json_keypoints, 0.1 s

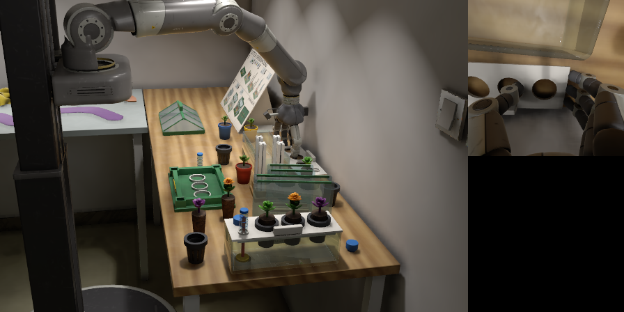R 732 247 24, 4 3 -100, -3 100 3, 81, tips 0 -55 176, 30 50 178, 0 50 178, -30 49 178. Base. Camera 132 -1495 734, 20 90 -38, 98 -21 2
{"arm": {"points": [726.8, 243.2, 144.0, 733.5, 196.3, 22.7, 730.4, 297.1, 25.6], "thumb": [0.0, -54.7, 175.6], "index": [30.3, 49.6, 178.1], "middle": [0.0, 49.5, 177.9], "ring": [-30.3, 49.3, 177.7]}, "base": [0.0, 0.0, 0.000]}

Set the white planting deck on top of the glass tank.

{"arm": {"points": [726.5, 243.4, 142.0, 733.1, 206.3, 20.7, 730.5, 289.6, 23.8], "thumb": [0.0, -26.4, 171.2], "index": [30.3, 35.8, 176.8], "middle": [0.0, 35.2, 176.5], "ring": [-30.3, 35.0, 176.2]}}
